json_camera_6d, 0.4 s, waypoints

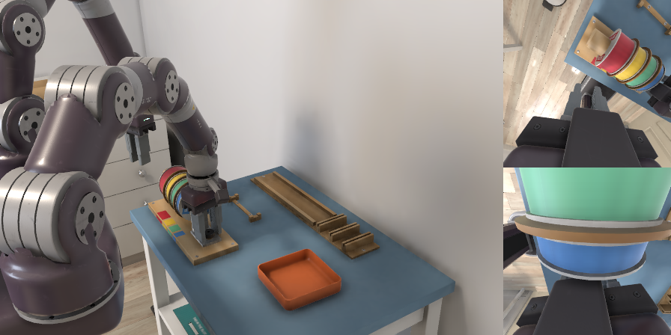R -99 147 1174, 5 90 44, 74 -33 59, 36. L -269 -24 1232, 5 90 44, 77 24 -59, 23. Base. Camera 681, -5 -90 -44
{"right": {"position": [-0.099, 0.147, 1.174], "rotation": [-0.669, -0.298, 0.681, 0.742, -0.325, 0.586], "gripper": 0.036}, "left": {"position": [-0.269, -0.024, 1.232], "rotation": [0.636, -0.367, 0.678, 0.770, 0.242, -0.591], "gripper": 0.023}, "base": [0.000, 0.000, 0.000]}

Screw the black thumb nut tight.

{"right": {"position": [-0.099, 0.147, 1.174], "rotation": [-0.988, 0.109, -0.113, -0.150, -0.430, 0.890], "gripper": 0.036}, "left": {"position": [-0.269, -0.024, 1.232], "rotation": [0.636, -0.367, 0.678, 0.770, 0.242, -0.591], "gripper": 0.023}, "base": [0.000, 0.000, 0.000]}
